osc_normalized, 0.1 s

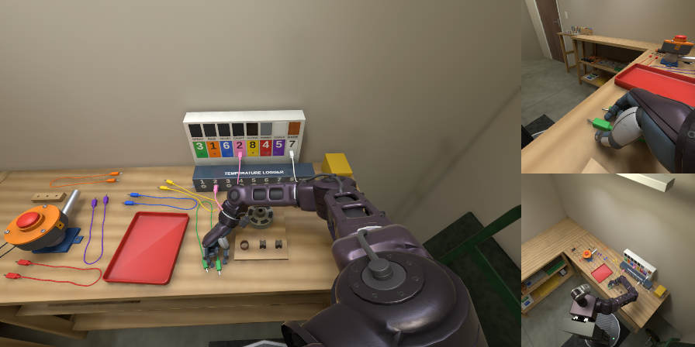R 386 -101 12, -54 23 -81, 38 92 0, 12, tips 13 22 105, 13 57 105, 5 36 62, -8 34 55, -18 33 50. Base. Head -37 46. Camera 115 -51 637, 56 -42 -72, -60 -80 0

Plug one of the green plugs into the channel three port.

[0.000, 0.000, 0.000, 0.000, 0.000, 0.000, 0.81, 0.003, 0.032, 0.000, 0.000, -0.025, 0.001, 0.000, 0.000, 0.000, 0.000, 0.000, 0.000, 0.000, 0.000, 0.000, 0.000, 0.000, 0.000, 0.000, 0.000]
